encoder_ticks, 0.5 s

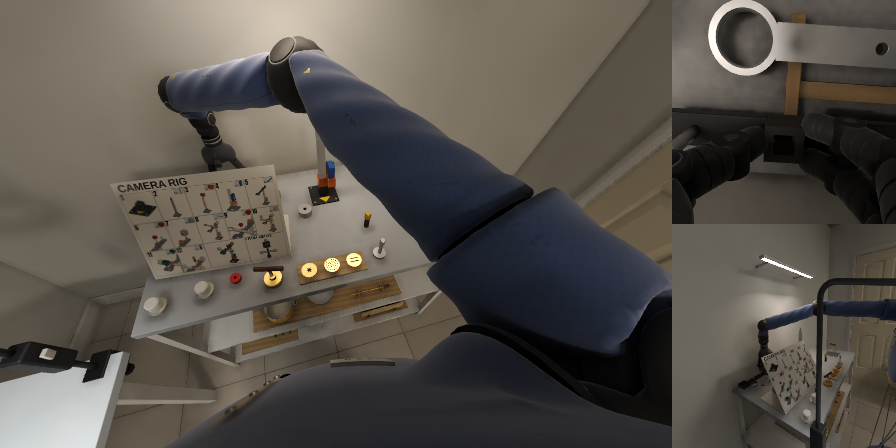R joints 97 -15 -119 46 -72 26 61, 909 242 46, 0 0 -100, -4 100 0, 24, tips 0 -24 176, 15 23 178, -15 23 178. Torso joints 629. Base. Camera 131 -17 658, 60 -14 -78, -22 -98 0
3154,1876,689,2567,1234,2346,2745,24,0,-24,176,15,23,178,-15,23,178,629,0,0,2048

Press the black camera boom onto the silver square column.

3171,1892,712,2594,1228,2341,2757,9,0,2,164,15,2,170,-15,3,170,629,0,0,2048
